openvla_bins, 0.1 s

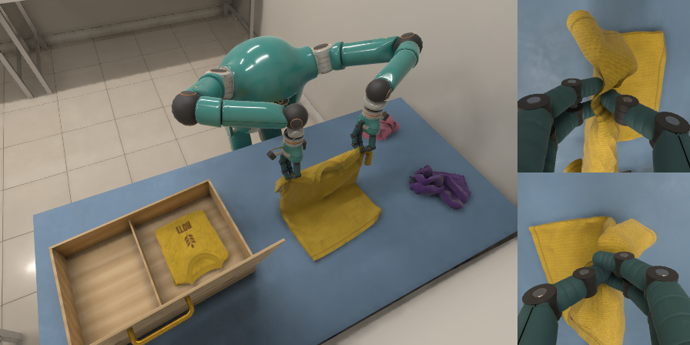R 104 10 993, 1 71 71, -44 -63 64, 0, tips 0 -2 142, 12 -2 142, -12 7 146. L 371 -85 1075, 2 71 71, 43 63 -65, 0, tips 0 6 142, 12 -8 144, -12 -8 144. Base. Camera 1030, 5 -57 -82

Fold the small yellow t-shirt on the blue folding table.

124 126 139 133 127 129 0 128 128 128 128 128 128 128 128 128 124 126 139 134 126 129 0 128 128 128 128 128 128 128 128 128 128 128 128
